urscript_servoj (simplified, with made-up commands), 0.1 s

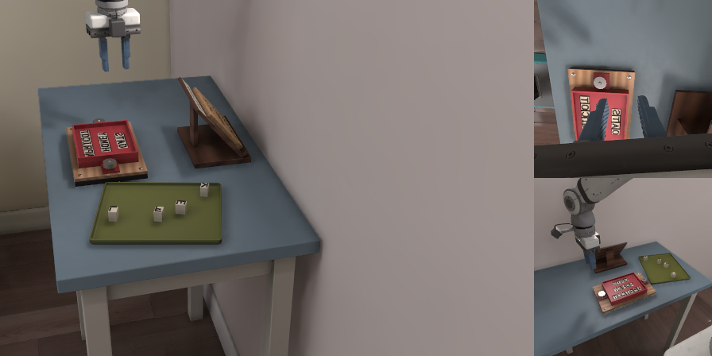R joints -33 25 96 0 59 -65, 510 296 1029, 0 0 -100, 99 15 0, 36. Torso joints 496. Base. Camera 368 -1226 1596, 28 82 -49, 95 -30 5
servoj([-0.5826, 0.4370, 1.6796, -0.0007, 1.0301, -1.1407])
rq_move(172)
set_torso([0.496])
set_base([0.000, 0.000, 0.0000])

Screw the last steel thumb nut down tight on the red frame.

servoj([-0.5814, 0.4381, 1.6752, -0.0015, 1.0321, -1.1412])
